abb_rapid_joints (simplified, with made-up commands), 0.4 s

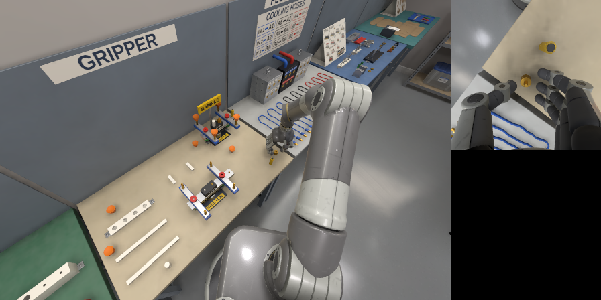R joints 8 54 8 87 -22 47 -101, 676 -25 895, 0 0 -100, -5 100 0, 38, tips 0 -30 175, 30 31 178, 0 31 178, -30 31 178. Torso joints 865. Base. Camera 13 169 1725, 59 10 -80, 17 -99 0
MoveAbsJ [7.7,53.8,7.8,86.8,-22.0,46.6,-100.6], v10, fine, tool0;
g_MoveTo 38.1;
Set_thumb [0.0,-30.2,174.6];
Set_index [30.3,31.1,177.9];
Set_middle [0.0,31.2,177.8];
Set_ring [-30.3,31.4,177.6];
Set_torso [864.7];
Set_base [0.0,0.0,0.0];

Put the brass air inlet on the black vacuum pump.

MoveAbsJ [7.5,55.7,7.6,86.4,-21.9,44.8,-99.7], v50, fine, tool0;
g_MoveTo 40.4;
Set_thumb [0.0,-33.1,175.6];
Set_index [30.3,31.3,178.8];
Set_middle [0.0,30.8,178.7];
Set_ring [-30.3,31.3,178.6];
